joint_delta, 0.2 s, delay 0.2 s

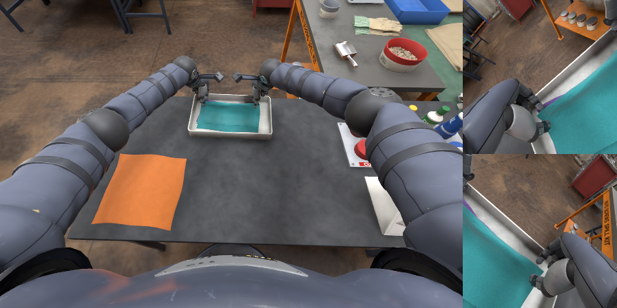R joints 71 12 -94 45 62 -47 43, 709 -97 898, -13 1 -99, 99 6 -12, 10, tips 15 29 124, 15 65 125, 7 44 69, -10 40 64, -22 39 56. L joints 63 10 -66 40 49 -51 21, 720 108 898, -12 1 -99, -98 18 12, 11, tips 15 -29 124, 16 -65 125, 6 -44 69, -10 -40 64, -22 -39 56. Torso joints 810. Base. Head 0 60. Camera 117 0 1505, 50 0 -87, 0 -100 0

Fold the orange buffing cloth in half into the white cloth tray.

R500498501495502500496503t500498500i499502501m499500504r500500501l500500503 L502498501494502501496503t500502500i499498500m500500504r500500501l501500502 B500500500 E500500
